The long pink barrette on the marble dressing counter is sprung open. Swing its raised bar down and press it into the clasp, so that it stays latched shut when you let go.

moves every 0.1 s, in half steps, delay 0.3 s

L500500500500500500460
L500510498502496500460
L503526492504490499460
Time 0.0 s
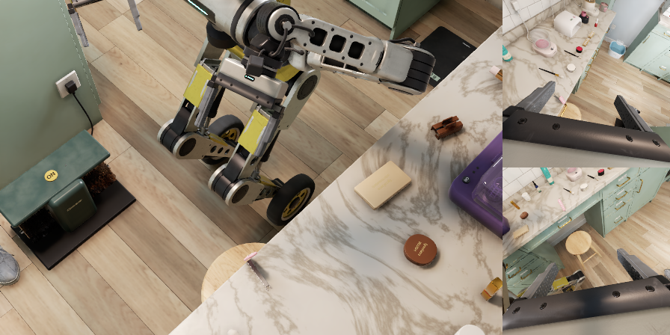C559 R423755485529567431406507468110e365768556 L489727399460564435413497550110e572729440

L506550489509482495460
L509572485511474496460
L511588486513468496470
L513598486515466494500
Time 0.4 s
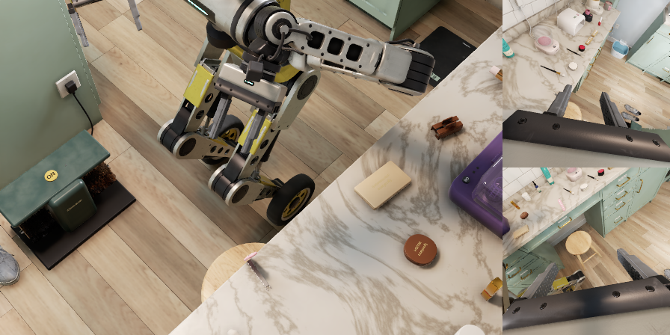C559 R423755485529567431406507468110e365768555 L489731398464566434411497545039e572729440

L514604490513466494500
L515610494513466496500
L516610499511466496500
L516608503509466495500
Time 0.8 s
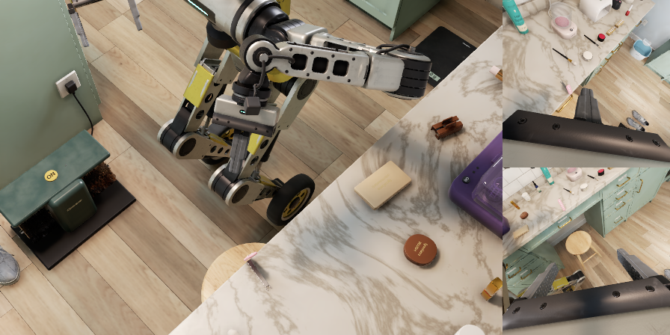C559 R423755485529567431406507468110e365768555 L491750395482574435403497523000e571729438

L515596505509472497500
L513582506506478499500
L509560506504484499500
L505540505502488498500
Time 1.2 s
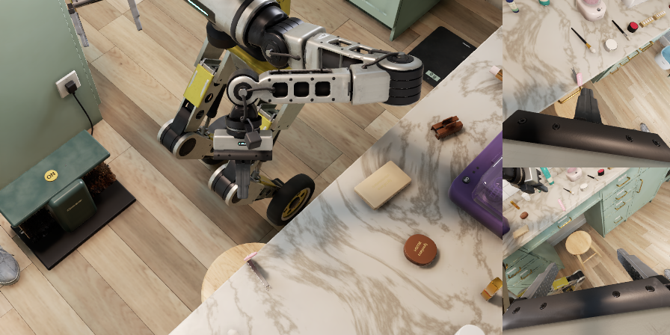C559 R423755485529567431406507468110e365768555 L495774395500579438400499498000e567729434

L504520503
L502508500
hold
hold
